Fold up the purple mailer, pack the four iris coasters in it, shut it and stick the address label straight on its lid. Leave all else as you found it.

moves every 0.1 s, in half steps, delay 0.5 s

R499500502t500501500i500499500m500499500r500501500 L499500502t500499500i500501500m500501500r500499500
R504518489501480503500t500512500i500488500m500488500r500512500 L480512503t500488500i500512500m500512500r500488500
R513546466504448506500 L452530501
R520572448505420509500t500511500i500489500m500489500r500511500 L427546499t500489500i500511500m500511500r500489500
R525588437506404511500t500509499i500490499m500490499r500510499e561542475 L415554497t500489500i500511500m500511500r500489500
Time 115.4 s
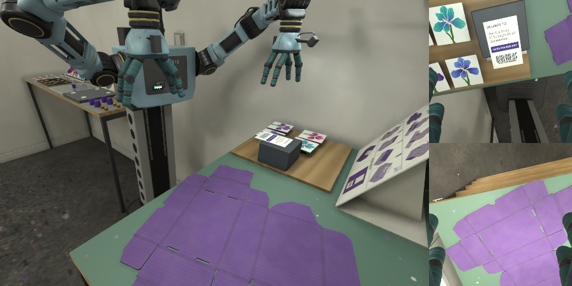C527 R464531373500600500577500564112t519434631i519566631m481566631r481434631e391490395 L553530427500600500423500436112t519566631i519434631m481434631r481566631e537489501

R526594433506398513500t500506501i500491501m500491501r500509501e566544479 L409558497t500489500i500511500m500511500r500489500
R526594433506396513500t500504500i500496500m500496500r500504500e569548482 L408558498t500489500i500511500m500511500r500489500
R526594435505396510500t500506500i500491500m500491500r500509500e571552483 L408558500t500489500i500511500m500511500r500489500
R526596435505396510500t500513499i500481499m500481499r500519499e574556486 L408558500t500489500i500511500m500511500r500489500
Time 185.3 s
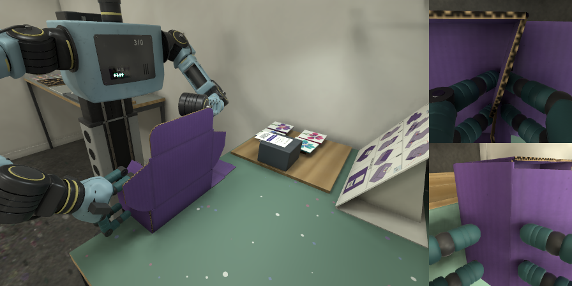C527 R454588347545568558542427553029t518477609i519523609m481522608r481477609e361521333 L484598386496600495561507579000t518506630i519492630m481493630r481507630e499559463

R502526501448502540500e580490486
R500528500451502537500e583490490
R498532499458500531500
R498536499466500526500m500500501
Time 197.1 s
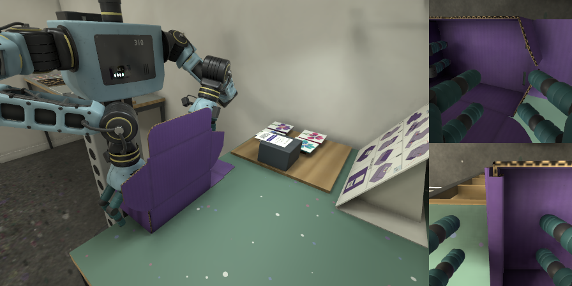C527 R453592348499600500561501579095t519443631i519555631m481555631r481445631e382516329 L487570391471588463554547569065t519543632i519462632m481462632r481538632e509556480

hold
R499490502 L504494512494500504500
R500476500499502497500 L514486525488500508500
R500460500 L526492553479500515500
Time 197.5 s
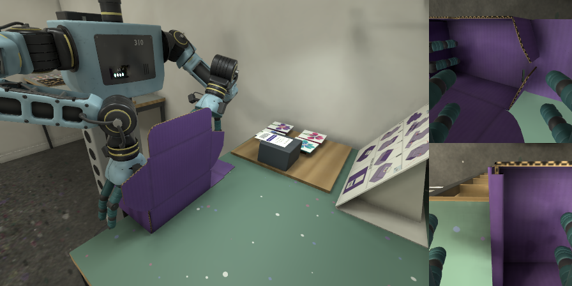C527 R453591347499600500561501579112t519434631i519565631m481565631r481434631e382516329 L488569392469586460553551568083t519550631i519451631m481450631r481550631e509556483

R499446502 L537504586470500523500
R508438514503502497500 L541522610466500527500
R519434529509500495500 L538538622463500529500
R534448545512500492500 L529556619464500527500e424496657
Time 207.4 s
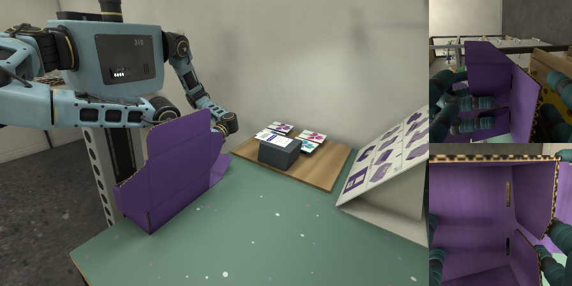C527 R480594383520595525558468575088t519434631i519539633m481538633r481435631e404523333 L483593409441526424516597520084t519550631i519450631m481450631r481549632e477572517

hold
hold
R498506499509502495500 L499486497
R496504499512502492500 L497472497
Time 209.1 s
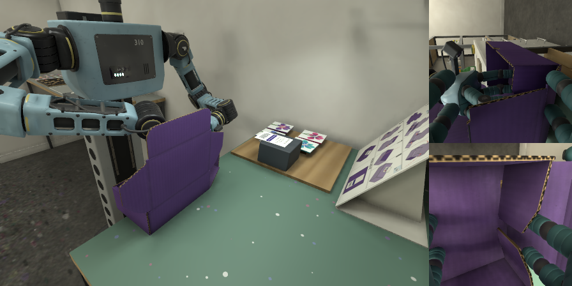C527 R479591381532585541552448567082t518434631i519532630m481529630r481434631e390526331 L478577403441526424516597521084t519550631i519450631m481450631r481553631e481572514

Rm500498500 L549514562506500496500
Rm500497500 L537512547
L521508528503500497500r500501500
Lr500503500
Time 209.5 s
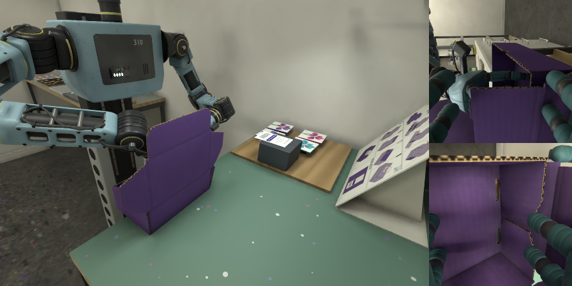C527 R478589379538578550548437561081t519435632i519533631m481535631r481436632e386528331 L477575402441527424516596521084t519550631i519450631m481450631r481550631e482571515

hold
L500502500r500503500
hold
R499500504503500497500t500510499i500499485m500499485r500510499 L505502504t500491495i500509493m500510493r500490491
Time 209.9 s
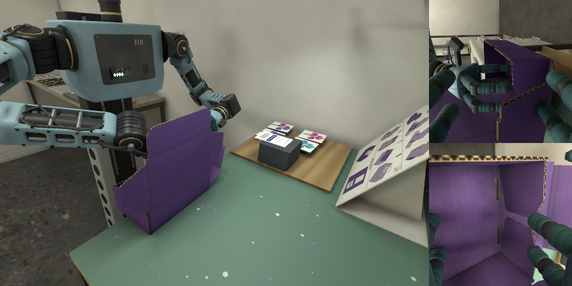C527 R478589379538578550548437561081t519435632i519533631m481534631r481436632e385528331 L484577410442530424518595524084t519550631i519450631m481450631r481547631e482568520

R493484497498500499500i500496481m500496481 L515504512t500487489i500511490m500512489r500489490
R482466485491498505500t500510500i500496483m500496483r500511500 L524506520t500484486i500514486m500515486r500485486
R471450469480498514500t500510499i500495488m500495488r500511499 L528508526t500485485i500516485m500516485r500485485
R458450449470500523500t500512499i500493493m500493493r500511499e488450491 L528510526t500488488i500513487m500513487r500487487
R441456425460500532500t500511496i500492496m500492495r500511495e486446492 L530514522t500491492i500510491m500510491r500490491
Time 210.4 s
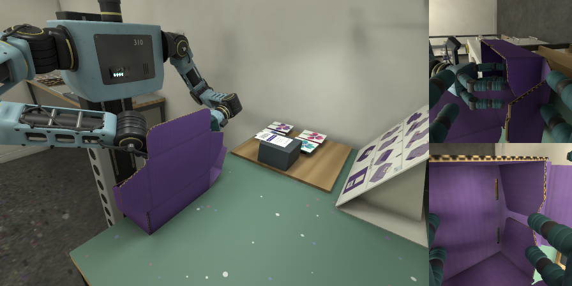C527 R478589379538578550548437561081t519436632i519533631m481533631r481436632e385528331 L485577411442531425519595524084t519550631i519450631m481450631r481550631e483568521

R426466404451500537500t500513487i500491498m500492498r500513488e481450495 L528518515t500499499i500501499m500501499r500499499
R414478389448500540500t500516483i500497499m500493499r500517483e475458497 L523520507t500495497i500509496m500508496r500492496
R413492388450500540500t500514484i500495499r500515484e477466498 L518520498t500498499i500502498m500503498r500497498
R420506398454500536500t500510489r500511488 L516518493t500498498m500502498r500498498
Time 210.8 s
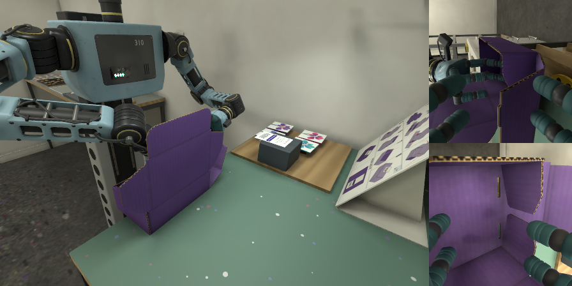C527 R475584376535582545550443566062t519449631i519527612m481528613r481449631e383523330 L489579414442531425519595525047t519531615i519468617m481468617r481532617e483567522

R437520420463500529500t500508494r500508492 L514516491t500499499i500501498m500501499r500499499
R458536447474500522500t500509497i500499500r500508496 L514514491t500500499i500500499m500499500r500501500
R475554471483500515500t500508499r500509498 L513514488t500499500
R488570487t500503497i500494496m500494496r500506496 L511514487t500500501
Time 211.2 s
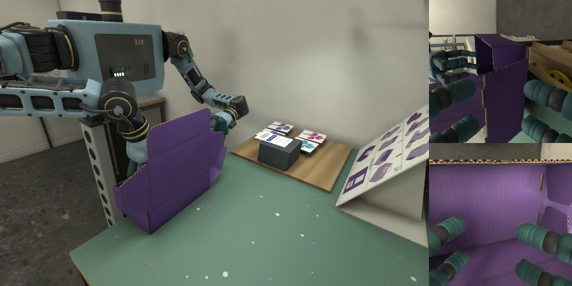C527 R463580360517596521558473576036t518468618i519520609m481519610r481466619e379516329 L493582416442531425519595524033t519524610i519475611m481476611r481524611e484566522

R495580496t500503500i500500501m500500499r500505499 L511510487
R498582499t500503498i500496498m500496497r500504497 L511508487
R497578501498500499500t500502501i500503502m500503502r500501501 L510504487
R497566501i500502501 L508502486m500501500r500499500
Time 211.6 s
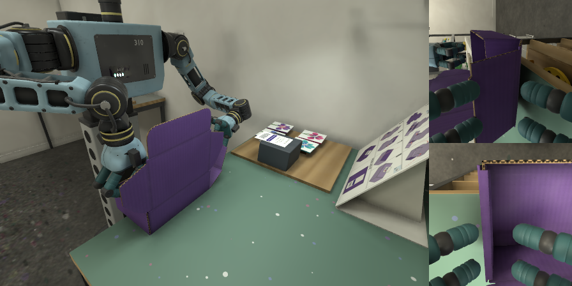C527 R453584347502600503561496579022t519479610i519517609m481517609r481477610e378515329 L496584415442531425519595524030t519523609i519477609m481477609r481523609e485568519

R497552501e510516502 L505500487
R497538501r500500501e508508501 L503500486
R497524503 L498500482
R497514501 L494500476503500499500
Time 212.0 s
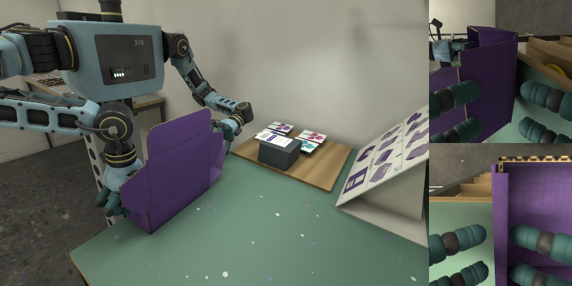C527 R452597346499600500561500579015t519483608i519515608m481515607r481483608e381520329 L498586412442531425519595524030t519523610i519477609m481476609r481524609e486569516

Ri500502502 L488500470503500497500
L479502466507498494500
Rm500503503 L474504462509498493500
Ri500504504m500503504 L468506460509500493500
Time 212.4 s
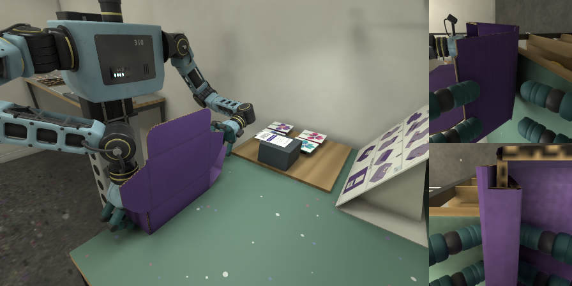C527 R452605346500600500561500580017t519483609i519516608m481516608r481482609e382522330 L499586410442531425519595524030t519523610i519477609m481477609r481523609e487569513

Rm500504504 L466506456509500493500
Ri500505505m500504505 L463506453510500491500m500499500
Rm500505505 L461504451510500491500
Ri500505506 L461500451510500491500
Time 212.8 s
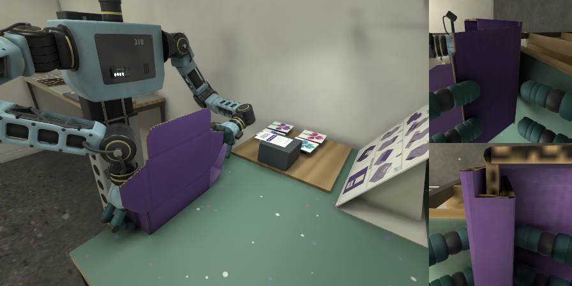C527 R452605346501600500561500580016t519483609i519515607m481515607r481483609e382522330 L497587405443534425521594527030t519523610i519477609m481477609r481523609e488570510

Ri500506506m500505506 L464498454514500491500
Rm500506506 L467496459521500485500
Ri500507506m500506506 L470496462530500477500
Ri500507506m500506506 L473496466537500471500
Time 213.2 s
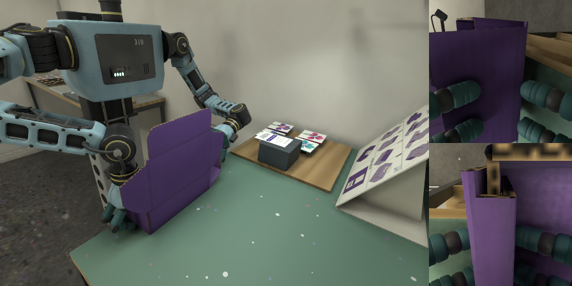C527 R452605346501600500561500580016t519483609i519515607m481515607r481483609e382522330 L492588398444540428525591532030t519523610i519477609m481477609r481523609e489571505

Ri500507507m500507506 L477496470543500467500
L479498472547500463500m500501501
Ri500508507m500507506 L483502476549500461500
Rm500507506 L488508482552498460500
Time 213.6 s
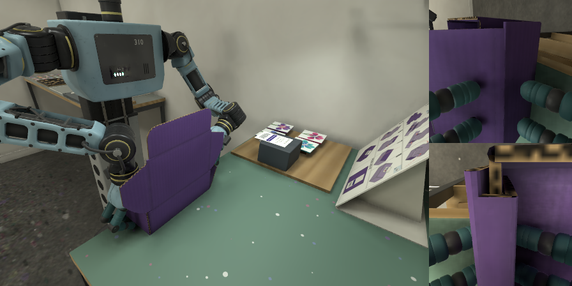C527 R452605346501600500561499580016t519483609i519516607m481516608r481483609e382522330 L486588391447550432531586540030t519523610i519477609m481476609r481523609e492570499

Ri500508507m500507507 L492514488553498458500
Rm500508507 L496518494555500457500
Ri500509507 L499522497553500458500
L501526498549500461500
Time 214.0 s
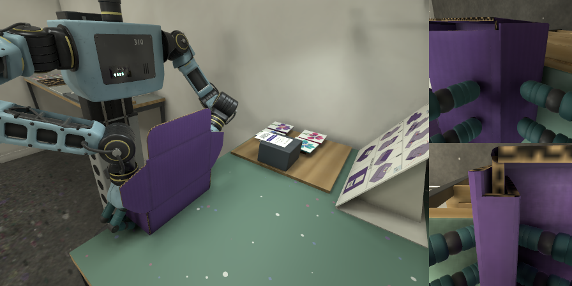C527 R452605346501600500561499580016t519483609i519516608m481516608r481483609e382522330 L482588386459574447546567559030t519523610i519477609m481477609r481523609e498567486

L502530501543500467500
Rm500508506 L501534503536500473500
Ri500509507 L501534503527500480500
L501532503t500500499m500500501
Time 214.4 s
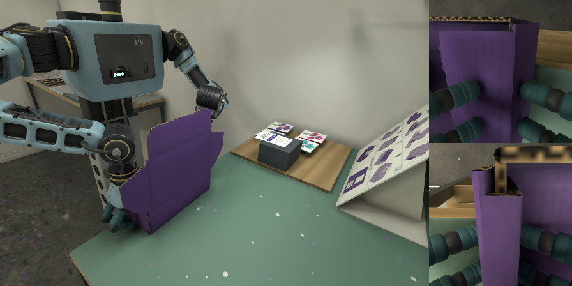C527 R452605346501600500561499580017t519483609i519516609m481516609r481483609e382522330 L481591385479594472557535574030t519523610i519477609m481478609r481523609e501561470

Rm500508506 L501526503m500500501r500501499
Ri500509507 Li500501501r500501500
hold
hold
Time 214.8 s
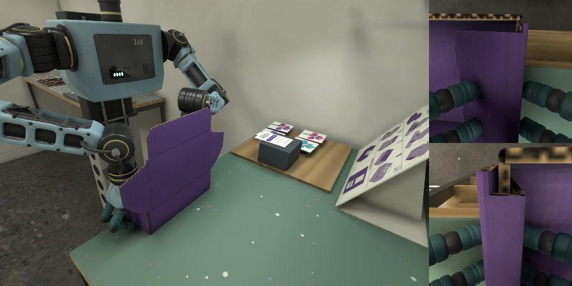C527 R452604346501600500561499580017t519483609i519517609m481517609r481483609e382522330 L482596385497600495561506579030t519523610i519477609m481477609r481523609e499557460

hold
Rt500503500i500502505m500502504r500503500 L505504504t500497500r500496500
Rt500505500i500497501m500496501r500505500 L506506507t500496500i500501499m500502499
Ri500496500m500495500 L507506509t500496498i500508496m500508495r500493496
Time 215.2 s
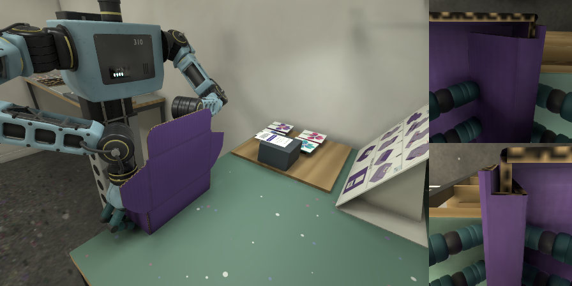C527 R452604346501600500561499580017t519483609i519517609m481517609r481483609e382522330 L482600385500600500561500579030t519523609i519477609m481476610r481523609e498558459

Rt500505500i500496500m500495500r500505500 L505506509t500493495i500514492m500515491r500488492
Rt500499500i500496501m500496501r500501500 L504506506t500492493i500517488m500518488r500486489
Rt500499500m500497502r500499500 L504508506t500493495i500514490m500514490r500489492
Rt500501499i500501501m500500501r500502499 Li500512492m500512492r500490493
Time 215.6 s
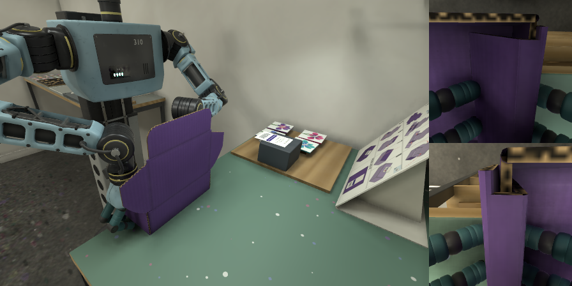C527 R452605346501600501561499580015t519484609i519516609m481516609r481484609e382522330 L482600386500600500561500579029t519522609i519477609m481476610r481522609e498558459

Rt500507496i500496497m500495497r500508494 Lt500496496i500507496m500507496r500492495
Rt500510493i500491493m500491493r500514489 L501500503i500504499m500504499r500495498
Rt500511492i500488491m500488491r500516487 Lt500493496i500507499m500507499r500491498
Rt500509493i500489492m500488492r500514489 Lt500494497r500492499
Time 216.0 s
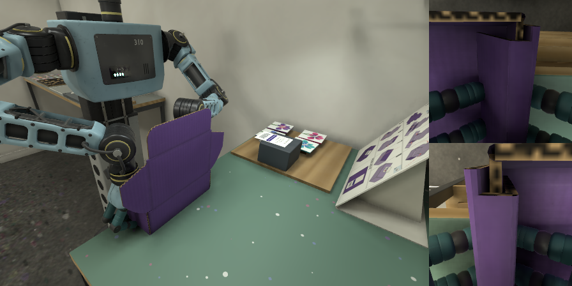C527 R452605346501600500561499580008t519487609i519511607m481511607r481487609e383522330 L483601386500600500561500579017t519517607i519484606m481484606r481516605e499558460

R499500502500500500500t500508494r500513490 Lt500494497r500492498
Ri500489493 Lr500492496
Li500507496m500507496
Lr500491495
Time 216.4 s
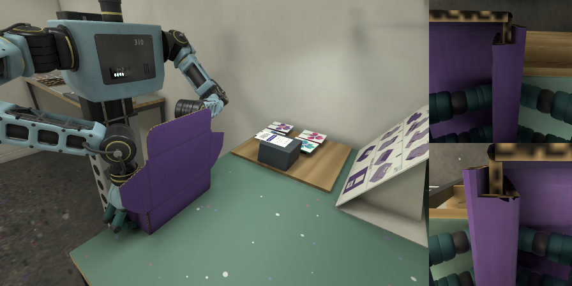C527 R452605346500600500561500580004t519490608i519510605m481510606r481490608e383522330 L483602387500600500561500579007t519514606i519490603m481490603r481512603e499558461

hold
Lt500498499i500504498m500504498r500494497
L499504502t500499500i500502499m500502499r500497499
L501506503t500500501i500500501m500501500r500498499
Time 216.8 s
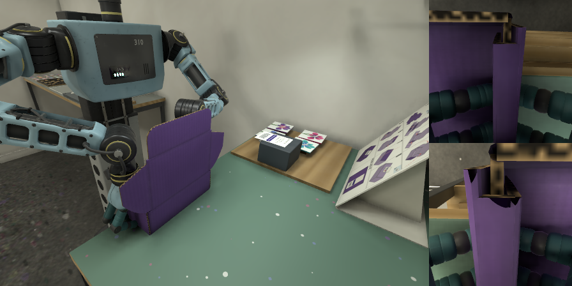C527 R452605346500600500560500580003t519490608i519509606m481509606r481490608e383522330 L483602387500600500561500580004t519512606i519491604m481491605r481511605e499558461

L501510503t500501500m500500501r500499500
L501514503t500501501i500499501m500499501
L501518503t500501501r500500501
L499518502t500501501
L499514502i500499501m500499501r500500502
L499512502
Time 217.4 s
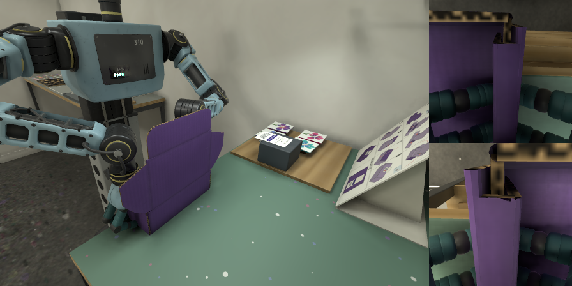C527 R452605346500600500560500580003t519490608i519509606m481509606r481490608e383522330 L483602387500600500561500579006t519512607i519491605m481490605r481512605e499558461

L499512502i500499501r500500501
L499512502t500498500i500501501m500501501r500499501
L499512502r500499500
hold
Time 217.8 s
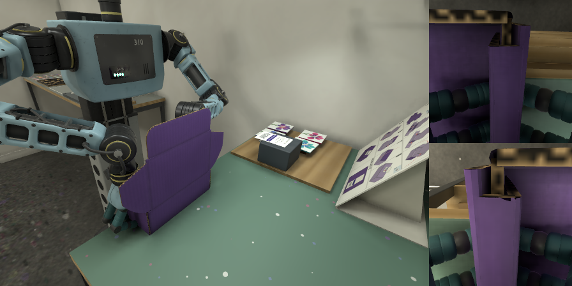C527 R452605346500600500560500580003t519490608i519509606m481509606r481490608e383522330 L484604387500600500561500579008t519514608i519489606m481489606r481512606e498559462

Lr500498499
R500500500 L501500503500500500500
Lt500499499
hold
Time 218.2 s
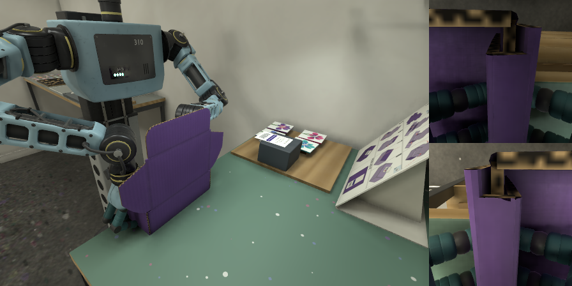C527 R452605346500600500560500580003t519490608i519509606m481509606r481490608e383522330 L484605387500600500561500579008t519513608i519489606m481489606r481513607e498559462

Lm500501500
R499500502 Li500501500
R499498502 L500500500r500499500
L500494500t500500501i500501500m500501500r500499500
R499496502 L499486502t500502500i500498500m500498500r500502500
R499494502 L499480502t500504500i500496500m500496500r500504500
R499492502 L499472502t500509500i500490501m500490501r500509500
L499462502i500490501m500491501
Ri500489491m500489491 L499450502m500492501e513480490
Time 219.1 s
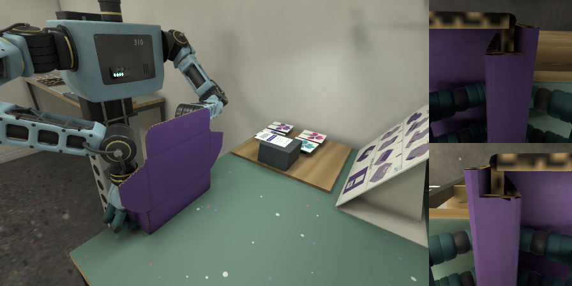C527 R452605346500600500560500580003t519490608i519509606m481509606r481490608e383522330 L484605387500600500561500579007t519513608i519490607m481489607r481513608e498559462

L499438502i500496501m500496501r500503501e527466487
L503424508e543446489
L511408517500496500500e558428495
R510498502 L528408539502486501500e569418516
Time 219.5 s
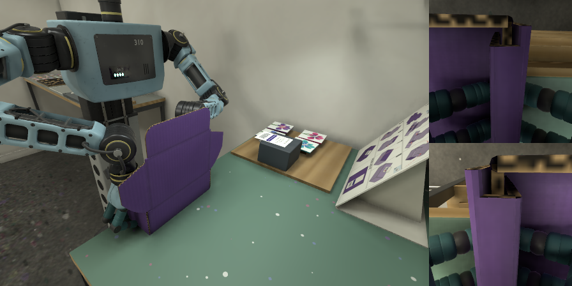C527 R452605346500600500561500580003t519490608i519509606m481509606r481490608e382522330 L484602387500600500561500579018t519519609i519484608m481484608r481518608e499558461

R529498503 L550426569502468501500e578420554
R555498502 L572448595502452501500e578426591
R577498500 L587466613501442503500e572430618
R594498500500502500500 L591474619501436503500e555442629
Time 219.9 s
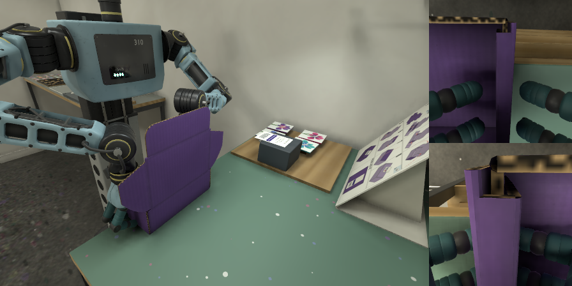C527 R452604346500600500561500580003t519490608i519509606m481509606r481490608e382522330 L484591387500600499561500579028t519522609i519478609m481479609r481522609e505551460

R604498498 L591478624501432503500e536456634
R608496499499502497500 L591480624504432501500
R606496498499502497500 L591480624504432501500
R600496498 L591480624502432501500
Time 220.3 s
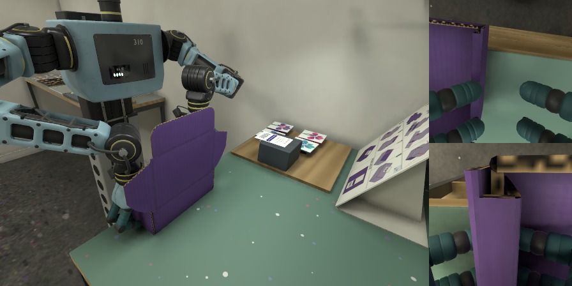C527 R458605345500600500561500580003t519490608i519509606m481509606r481490608e390522330 L492579398501600499545500589028t519522609i519478609m481478609r481522609e518538472

R586498499 L591480624502432501500
R565498500 L579484606502442501500
R539498500 L550490569503462499500
hold
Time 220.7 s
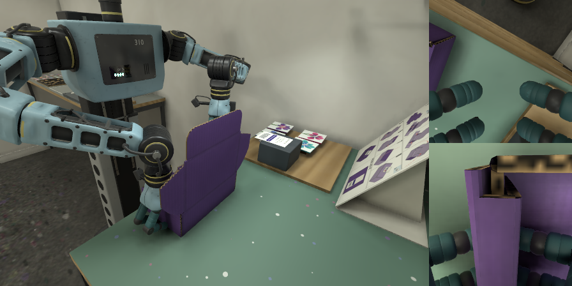C527 R475605345499600500561500579003t519490608i519509606m481509606r481490608e405525334 L508576417500600499509501600028t519522609i519478609m481478609r481522609e523532495

L506496511
L499498502
hold
L497498501500500500500
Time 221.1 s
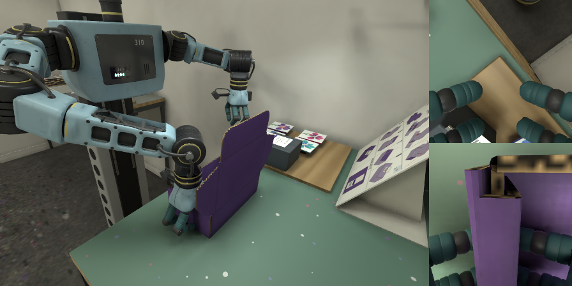C527 R488604345499600500562500579003t519490608i519509606m481509606r481490608e416526339 L522573436499600499474501596028t519522609i519478609m481478609r481522609e520527513

hold
R496498500 L497498501
R494496500
hold
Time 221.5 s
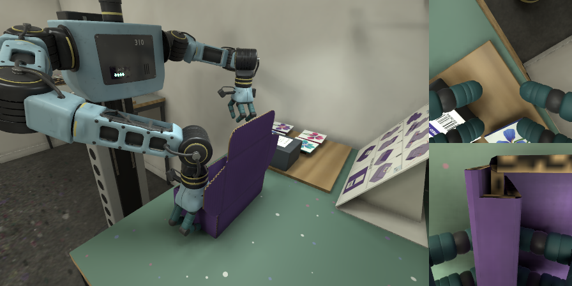C527 R490605344500600500562500579003t519490608i519509606m481509606r481490608e417526339 L524573438500600500469500595028t519522609i519478609m481478609r481522609e519527514

hold
R497498501
hold
hold
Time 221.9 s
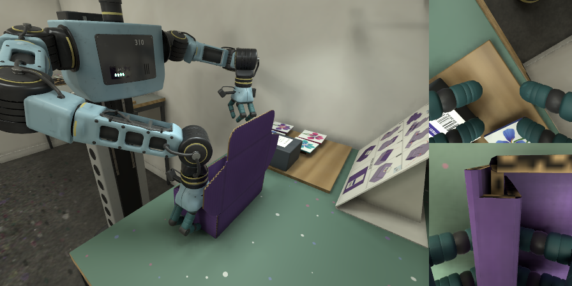C527 R490604344500600500562500579003t519490608i519509606m481509606r481490608e416526339 L524572438500600500469500595028t519522609i519478609m481478609r481522609e519526514

R497498501t500505497i500493494m500493494r500508494 L528494539500478500500
R497496501t500501499i500499499m500499499r500501499 L558488576500456500500
R497492501t500498500i500502500m500502500r500498500 L581482607500440500500
R499484502t500496500i500504500m500504500r500496500 L587480618500436500500
R497474501t500492499i500508500m500508500r500492499 L588478620501434498500
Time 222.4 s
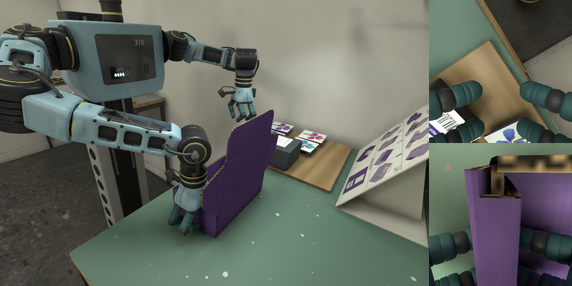C527 R489604344500600500562500579003t519490608i519509606m481509606r481490608e416526339 L524572438500600500469500595028t519522609i519478609m481478609r481522609e519526514

R498462499t500489500i500512501m500512501r500489500 L584480615501438498500
R498444499t500492500i500509502m500509502r500492500e498470493 L560484582501454498500
R496428499t500496501
R492410493
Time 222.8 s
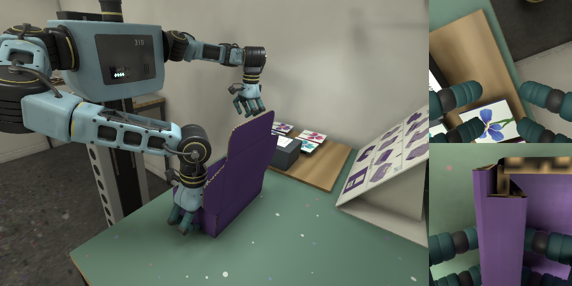C527 R489603344500600500562500579008t519487609i519512607m481511607r481487609e416526339 L535570453499600500444500583028t519522609i519478609m481478609r481522609e514521526

R485400488502494501500i500501501m500501501
R483402483503476499500 L497498501
R485410483503454497500
R487420484501432496500
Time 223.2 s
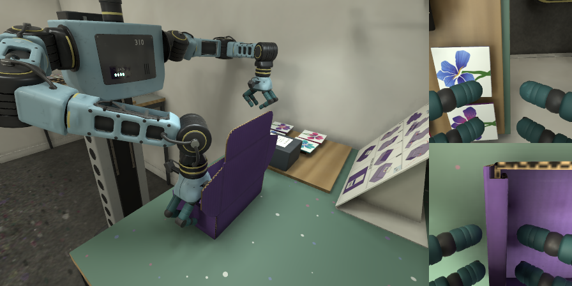C527 R489595344500600499562500579027t519478608i519521608m481521608r481478609e415522337 L547568468500600499423500563028t519522609i519478609m481478609r481522609e509515535

R488428487501418496500e482472491
R488432487502410494500e483470493
R491434486504408495500
R491434486504408495500
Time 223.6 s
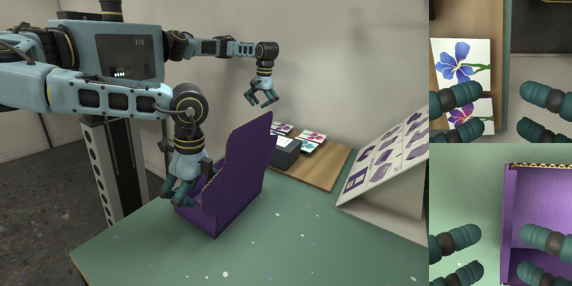C527 R488579342502600500553499585028t519478609i519522609m481522609r481478609e411515335 L547568468500600500422500563028t519522609i519478609m481478609r481522609e509515535

R491434486504406495500
R488434487505406493500
R489434485503406493500
R490434487503406493500
